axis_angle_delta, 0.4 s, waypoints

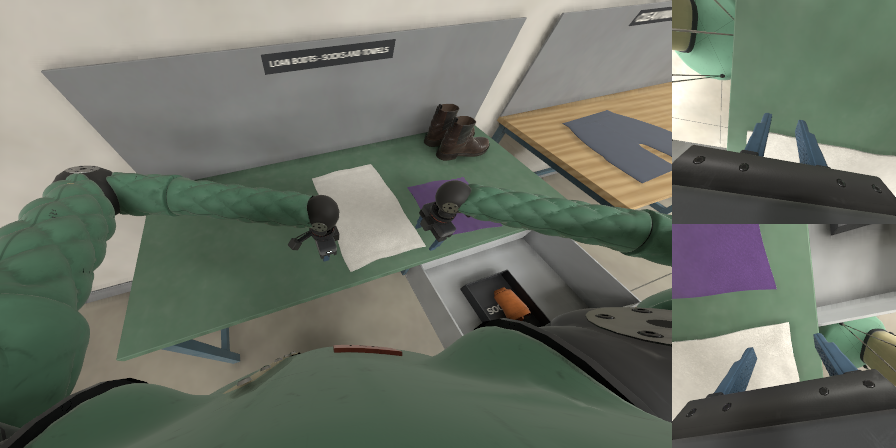R 501 -377 266, 5 1 -100, -98 -19 -5, 80. L 480 -23 283, 4 1 -100, 98 19 4, 34. Base. Head -8 54. Camera 134 -14 917, 58 -8 -81, -14 -99 0

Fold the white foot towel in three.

right position: 0.0 0.0 0.0; rotation: 0.30 -0.95 -0.02 0.1
left position: -2.8 -12.0 -1.6; rotation: -0.11 -0.99 -0.05 0.6
base: 0.0 0.0 0.0
